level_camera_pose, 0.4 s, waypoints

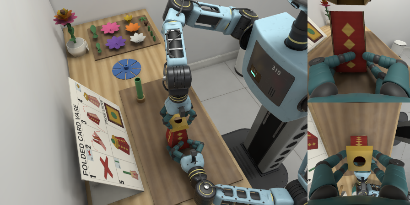R 37 709 474, 0 100 0, 97 0 23, 52, tips 19 -32 130, 19 36 131, -19 36 131, -19 -33 131. L 62 828 449, -22 18 96, 98 0 22, 12, tips 19 14 109, 19 -14 109, -19 -64 130, -19 27 135. Base. Camera 882, -6 78 62, 100 7 0
R509677369500600500597500523052t500500500i500500500m500500500r500500500 L515707362478518596598500522012t500500500i500500500m500500500r500500500 B500500500

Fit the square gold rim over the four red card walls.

R509681368500600500597500523037t500513497i500479496m500480496r500519496 L515707362478518596598500522013i500499499m500507502r500489498
